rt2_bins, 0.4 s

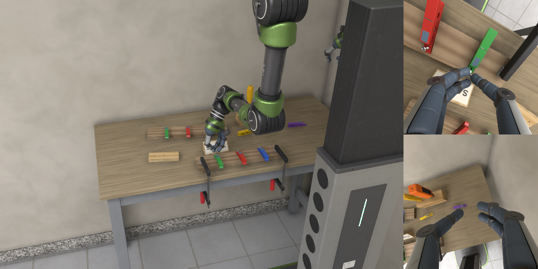R 508 -272 361, 50 -5 -87, -21 -98 -6, 25, tips 0 -22 145, 12 20 146, -12 21 146. L 415 296 61, 2 -3 -100, -35 93 -4, 0, tips 0 8 145, 12 -10 148, -12 -6 145. Base. Camera -956 724 1038, 82 -22 -53, -27 -96 -1

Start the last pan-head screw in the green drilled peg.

0 128 128 128 128 128 128 205 128 128 128 128 128 128 128 128 128 127 129 121 130 128 126 255 128 128 128 128 128 128 128 128 128 128 128 128
